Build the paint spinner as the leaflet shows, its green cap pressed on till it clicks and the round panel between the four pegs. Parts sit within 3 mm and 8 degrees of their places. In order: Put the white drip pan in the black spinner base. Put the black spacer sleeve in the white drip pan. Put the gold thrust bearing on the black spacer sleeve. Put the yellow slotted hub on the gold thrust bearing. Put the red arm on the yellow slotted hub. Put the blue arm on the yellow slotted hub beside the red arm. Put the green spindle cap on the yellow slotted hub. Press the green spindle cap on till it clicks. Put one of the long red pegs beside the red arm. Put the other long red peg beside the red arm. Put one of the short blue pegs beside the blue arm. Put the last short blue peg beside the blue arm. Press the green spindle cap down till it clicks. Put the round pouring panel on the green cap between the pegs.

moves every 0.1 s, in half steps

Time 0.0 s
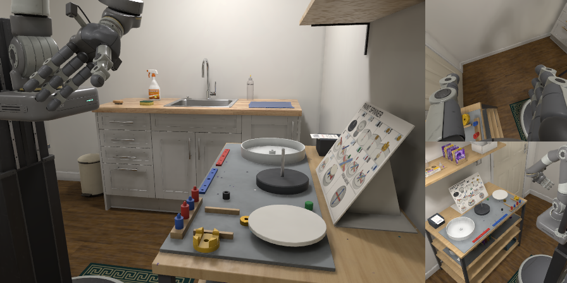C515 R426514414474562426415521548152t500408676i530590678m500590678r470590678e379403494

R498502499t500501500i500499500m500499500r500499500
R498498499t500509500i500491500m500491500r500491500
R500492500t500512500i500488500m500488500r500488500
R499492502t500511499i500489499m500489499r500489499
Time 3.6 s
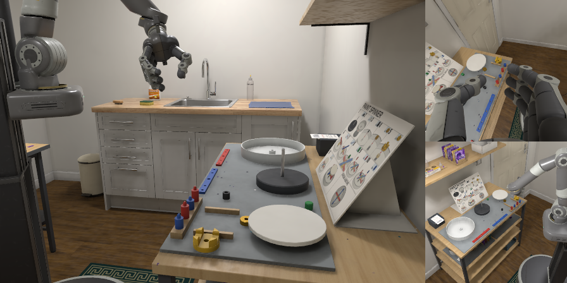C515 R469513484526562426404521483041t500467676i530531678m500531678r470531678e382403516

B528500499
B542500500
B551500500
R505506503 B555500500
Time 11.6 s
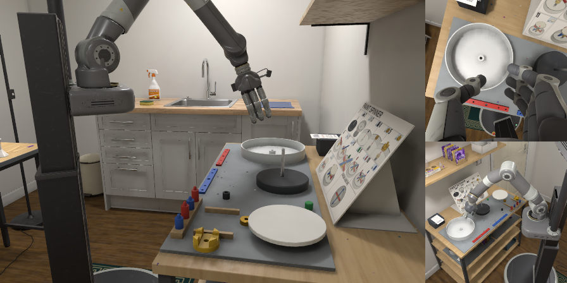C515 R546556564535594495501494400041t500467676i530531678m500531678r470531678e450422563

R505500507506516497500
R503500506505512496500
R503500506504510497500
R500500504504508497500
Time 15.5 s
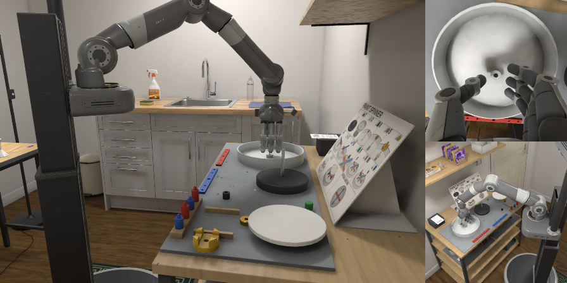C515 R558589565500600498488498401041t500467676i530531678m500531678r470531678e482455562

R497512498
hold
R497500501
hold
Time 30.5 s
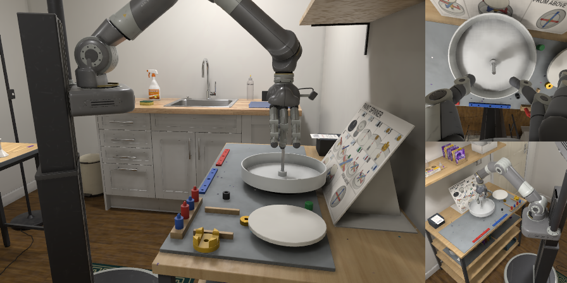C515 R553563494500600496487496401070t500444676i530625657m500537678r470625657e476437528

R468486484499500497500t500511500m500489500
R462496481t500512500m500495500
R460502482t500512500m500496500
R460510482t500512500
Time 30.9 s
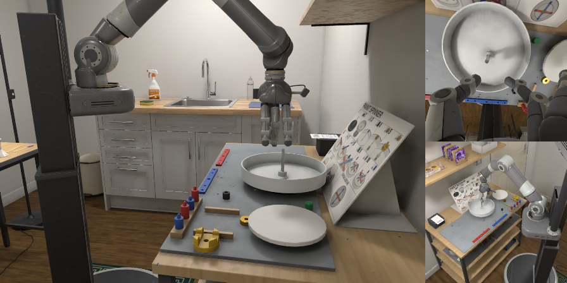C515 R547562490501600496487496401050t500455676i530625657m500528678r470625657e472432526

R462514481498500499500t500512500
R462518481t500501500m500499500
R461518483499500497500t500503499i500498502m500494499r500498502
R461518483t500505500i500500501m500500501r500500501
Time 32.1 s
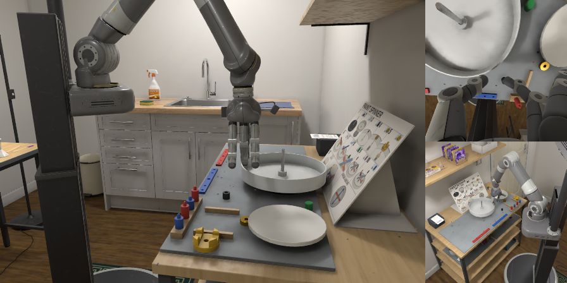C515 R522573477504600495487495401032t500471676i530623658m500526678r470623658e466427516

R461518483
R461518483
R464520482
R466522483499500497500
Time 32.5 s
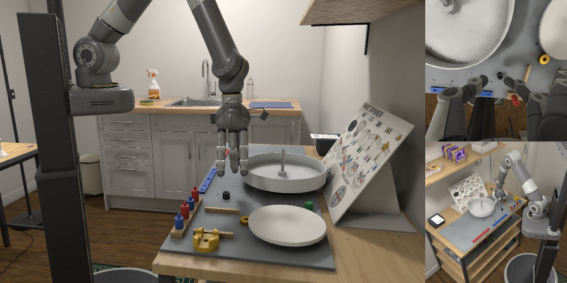C515 R514578473505600494487495401032t500471676i530623659m500527678r470623659e465427512

R469526485
R472530489
R479532493
R487530495
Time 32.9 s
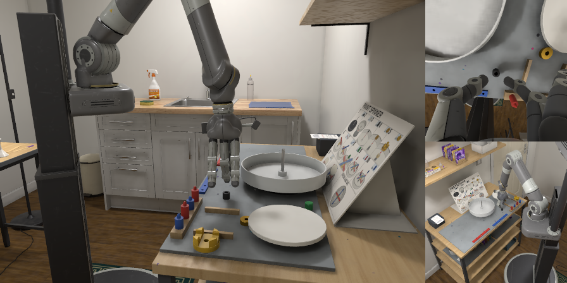C515 R509584470506600494487495401032t500471676i530623659m500527678r470623659e466429507

R490528497
R491524500
R495520502
R496514503
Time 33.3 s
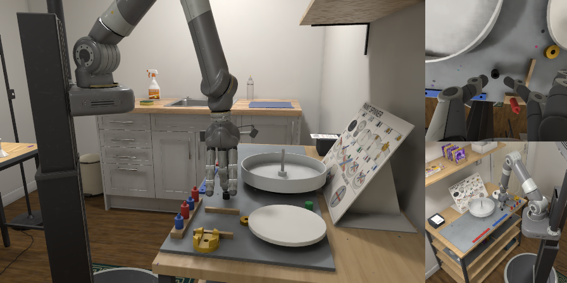C515 R508589469506600494487495401032t500471676i530623659m500527678r470623659e468432504

R497508501
R498504499
hold
hold
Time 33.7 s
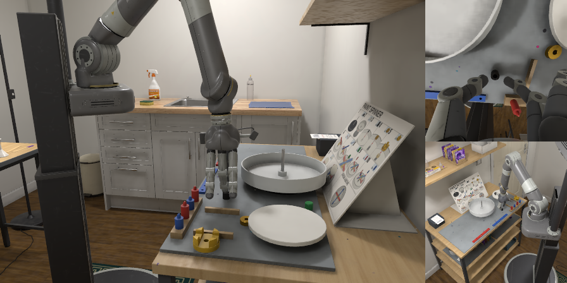C515 R508590469506600494487495401032t500471676i530623659m500527678r470623659e469433503

R496502503
R496508503
R497514501
R500522500
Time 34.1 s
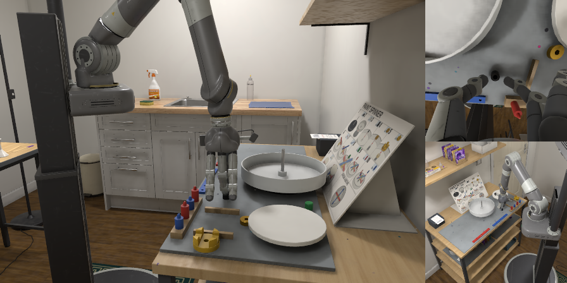C515 R508593469506600494487495401032t500471676i530623659m500527678r470623659e469434503

R499526502
R497520501
R497514501499500497500
hold
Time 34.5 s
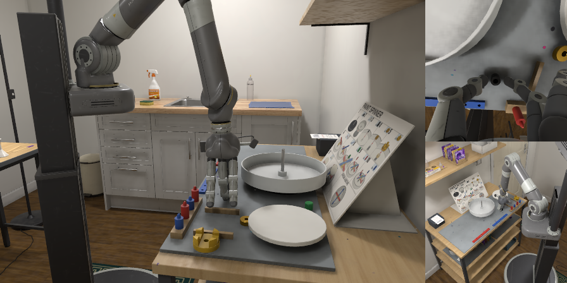C515 R508597469506600494487495401032t500471676i530623659m500527678r470623659e471437501

hold
hold
Rt500504500i500502498m500496500r500502498
Rt500505500
Rt500505500m500495500
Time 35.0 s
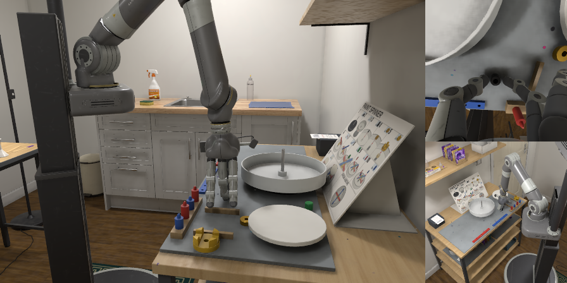C515 R508597469507600494487495401029t500472676i530622659m500525678r470622659e471437500

Rt500505500m500495500
Rt500505500m500495500
Rt500505500m500495500
Rt500502500m500495500
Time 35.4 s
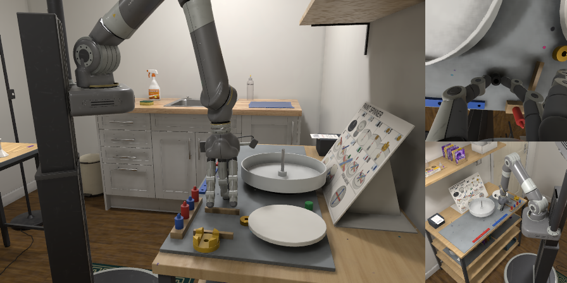C515 R508597469507600494487495401018t500478676i530622660m500520678r470622660e471437500

Rt500503499i500502498m500494498r500502498
Rt500507497i500498501m500488495r500498501
Rt500511495i500494505m500483492r500494505
Ri500493506m500484493r500493506
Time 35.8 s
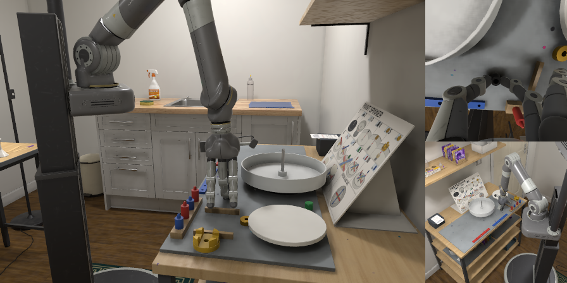C515 R508597469507600494487495401015t500479676i530617664m500518678r470617664e471437500

Rt500512496i500494504m500483494r500494504
Ri500495503r500495503
Ri500495503r500495503
Ri500492505m500483493r500492505
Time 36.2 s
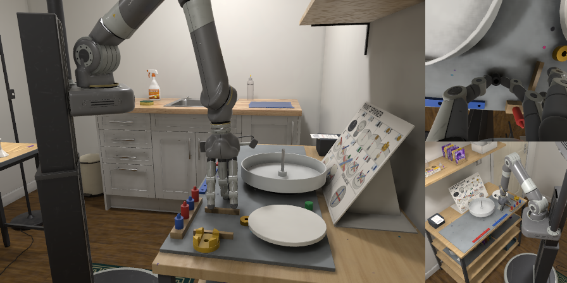C515 R508597469507600494487495401015t500480675i530609669m500518678r470609669e471437500

R497498501i500492505r500492505
R497488501
R498472503
R502448505500502500500
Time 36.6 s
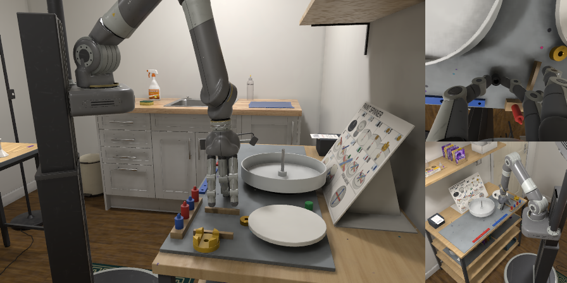C515 R508594469507600494487495401015t500480675i530602673m500518678r470602673e470434502

R509430509500508500500i500498501r500498501
R523428520499516502500
R535434528499524502500
R547448535500530500500
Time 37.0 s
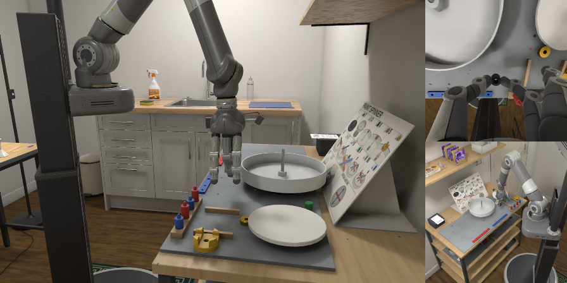C515 R513578473506600493476495403015t500480675i530601674m500518678r470601674e465427514

R553462536500532500500
R555474537500534500500e527520547
R556482540500534500500e530524542
R554486539500534500500e530530542
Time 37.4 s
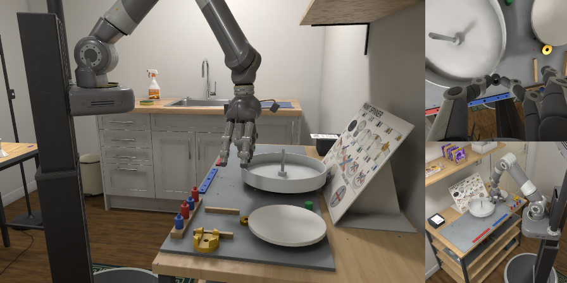C515 R526571481504600492451495413015t500480675i530600674m500518678r470600674e468428526

R554486539500534500500e531532540
R552484538500534500500
R554484539500534500500
R554486539500534500500
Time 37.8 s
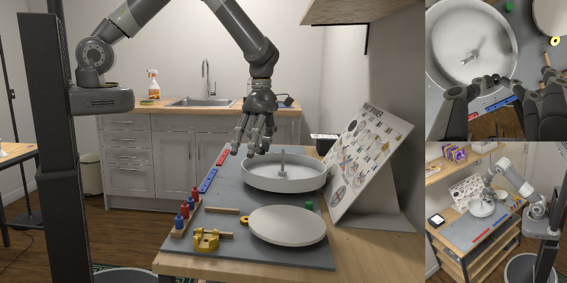C515 R539568489501600491430495429015t500480675i530600674m500518678r470600674e473433536

R552484538500532500500
R550484537498530499500
R546486532499528497500
R532490525501522498500
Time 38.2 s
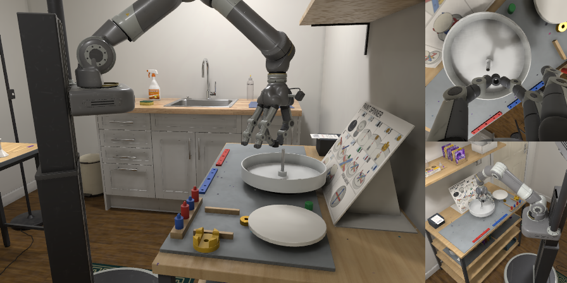C515 R549565496499600491416494446015t500480675i530600674m500518678r470600674e477440544

R517496514500514500500
R506498506
hold
R496500503501500498500
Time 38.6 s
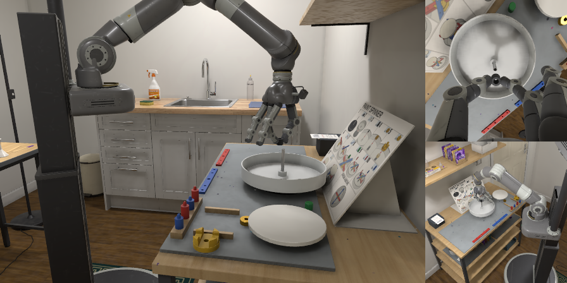C515 R553563499498600491412494454015t500480675i530600674m500518678r470600674e478442545

hold
R498500499
R503502490
R508504482
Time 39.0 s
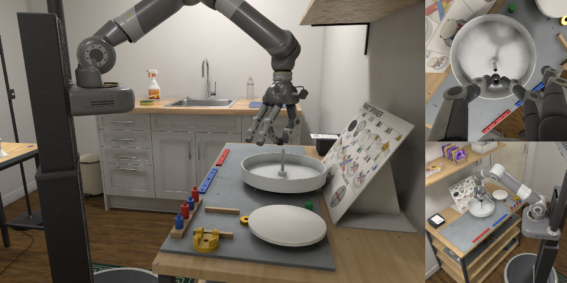C515 R554564498499600491411495454015t500480675i530600674m500518678r470600674e479442545

R507506483499500502500
R507508488
R502506497
R497504501
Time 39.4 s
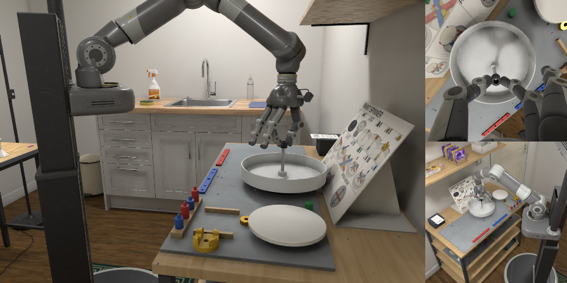C515 R556565495497600491412494454015t500480675i530600674m500518678r470600674e481445543

R496504503
R496510500
R497514501
R497514501
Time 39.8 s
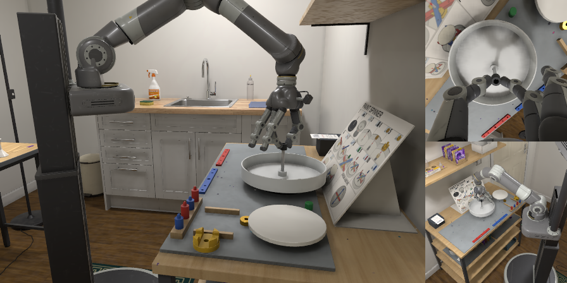C515 R556567495498600491412494454015t500480675i530600674m500518678r470600674e482446543

hold
hold
hold
R497512501
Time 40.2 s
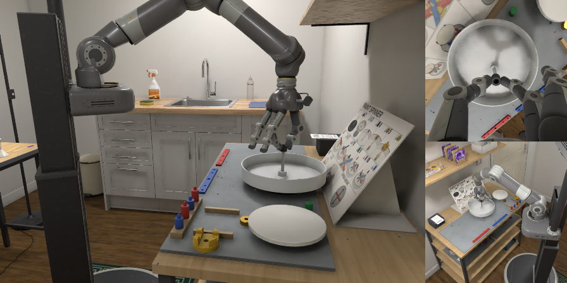C515 R556568495498600491412494454015t500480675i530600674m500518678r470600674e482446543

R497528501
R497548501
R497560501
R497556501
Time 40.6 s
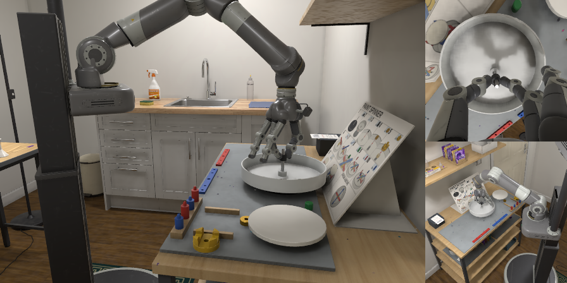C515 R556578495497600491412494454015t500480675i530600674m500518678r470600674e485451542

R497542501
R497528501
R497518501t500508497i500499500m500486495r500499500
R497510501t500503499m500495498
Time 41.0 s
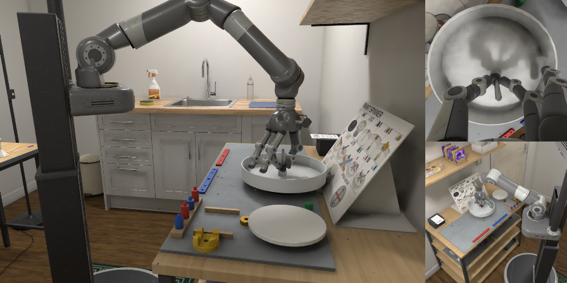C515 R556584495498600491412494454015t500480675i530600674m500518678r470600674e487455542

Rt500499500i500501500m500501500r500501500
Rt500498500i500501500m500502500r500501500
Rt500497500m500503500
Rt500496500m500504500
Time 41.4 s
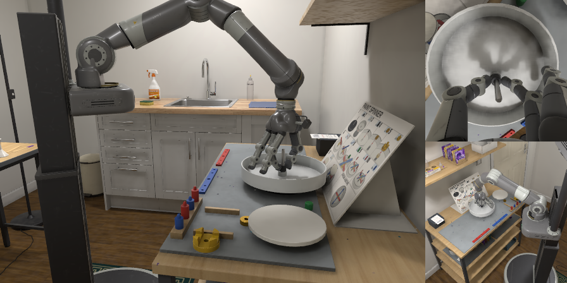C515 R556585495498600491412494454020t500478676i530601674m500521678r470601674e488455542

Rt500493500i500511493m500506500r500511493
Rt500495500i500513491r500513491
R496500503i500514491r500514491
Ri500514490r500514490
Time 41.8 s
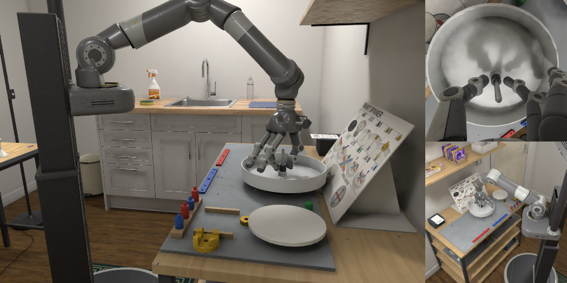C515 R556585495498600491412494454031t500472676i530613667m500526678r470613667e488455542

Ri500511491r500511491
Ri500507494r500507494
Ri500505496r500505496
hold
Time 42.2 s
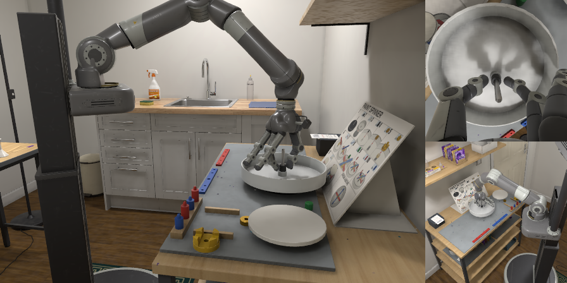C515 R556585495498600491412494454031t500472676i530622659m500527678r470622659e488455542

hold
R497486501t500493500m500506500
R497466501
R496442500500498500500
